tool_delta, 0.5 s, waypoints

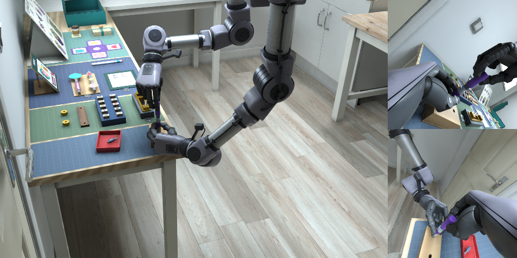R -121 702 1270, 6 99 -8, -17 -7 -98, 5, tips 14 36 124, 22 61 126, 5 51 124, -12 43 56, -28 40 51. L -117 779 1262, -34 0 94, 94 0 34, 10, tips 15 -32 124, 21 -57 125, 5 -57 125, -12 -43 56, -28 -40 51. Base. Camera 854, 0 53 85, 100 -1 0

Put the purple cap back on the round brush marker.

R500499512500500500495t503519493i499482493m500498499r500499501l500500500 L499500500500500500490t505468486i498519491m500513493r500500500l500501500
